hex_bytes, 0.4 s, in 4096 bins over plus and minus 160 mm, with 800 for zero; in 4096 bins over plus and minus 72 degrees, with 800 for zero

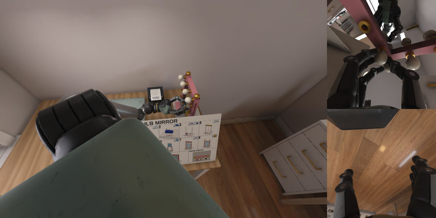R 262 1115 -312, 8 99 -9, 73 1 69, 126, tips 0 -79 143, 23 77 145, 0 78 144, -23 78 145. L 118 551 443, 93 -33 -16, -4 -52 86, 25, tips 0 20 145, 23 -17 147, 0 -23 148, -23 1 143. Base. Head 49 53. Camera 1526, 0 80 60, 100 0 0

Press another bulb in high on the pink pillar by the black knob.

8008008008008008000008008008008008008008008008008008008008047FE809800800800B3B80086D80780078D80180079E7FB800774818800800800800800
